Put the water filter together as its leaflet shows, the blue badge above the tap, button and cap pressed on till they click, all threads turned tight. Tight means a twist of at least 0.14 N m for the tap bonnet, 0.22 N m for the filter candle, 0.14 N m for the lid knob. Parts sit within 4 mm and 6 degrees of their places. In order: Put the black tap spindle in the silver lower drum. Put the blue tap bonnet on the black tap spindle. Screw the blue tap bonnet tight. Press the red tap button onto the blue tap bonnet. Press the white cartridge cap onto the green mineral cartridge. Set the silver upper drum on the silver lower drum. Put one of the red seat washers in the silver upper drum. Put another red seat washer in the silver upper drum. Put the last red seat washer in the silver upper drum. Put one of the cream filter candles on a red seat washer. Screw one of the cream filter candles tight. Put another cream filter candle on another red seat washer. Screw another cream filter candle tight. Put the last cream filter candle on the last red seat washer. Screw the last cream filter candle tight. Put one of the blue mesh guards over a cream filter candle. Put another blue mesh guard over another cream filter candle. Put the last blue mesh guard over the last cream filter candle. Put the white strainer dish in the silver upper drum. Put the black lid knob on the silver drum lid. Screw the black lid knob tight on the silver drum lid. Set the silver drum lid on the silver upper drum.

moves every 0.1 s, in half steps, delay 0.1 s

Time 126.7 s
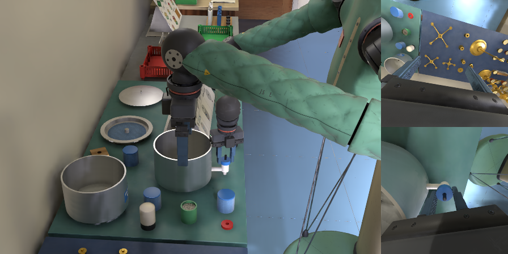C532 R532751601500600500597500525037e547695726 L498643461500600500494500400110e613613414

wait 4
R502496499
hold
hold
hold
R502496501500500500510
hold
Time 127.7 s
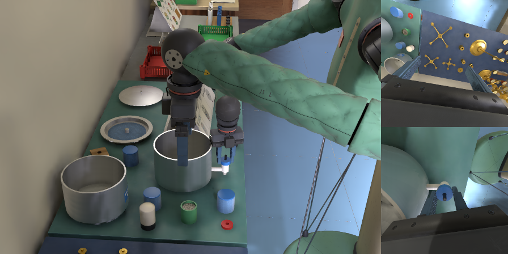C532 R532751601500600500598500521037e547695726 L498643461500600500494500400110e613613414

hold
R502496501
R502496501500476500500
R502498501500432500500e474464495
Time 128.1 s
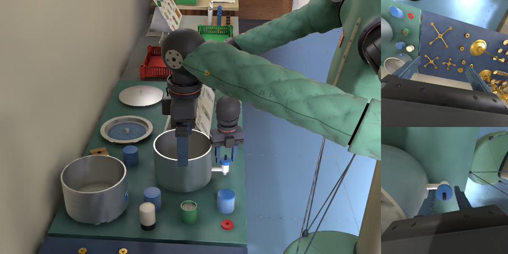C532 R532751601500600500597500523047e547695726 L498643460500600500494500400110e613613414

R501498502500400500500
R501496502500392500500e460440493
R502496501500392500500
R501496502500392500500
